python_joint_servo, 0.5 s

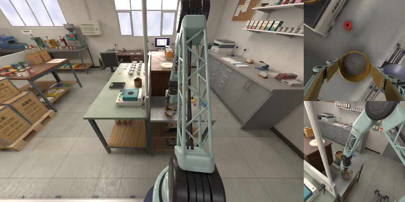R joints 46 46 116 0 19 -120, 511 -491 41, 0 0 -100, -97 26 0, 104. Torso joints 224. Base. Camera 45 155 805, 59 -50 -63, -65 -76 0
arm.servo_j([0.795, 0.801, 2.019, -0.003, 0.324, -2.101])
arm.gripper.move(0.104)
torso.move(0.224)
base.move(0.000, 0.000, 0.000)

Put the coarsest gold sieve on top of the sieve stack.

arm.servo_j([0.796, 0.707, 2.010, -0.003, 0.427, -2.102])
arm.gripper.move(0.094)
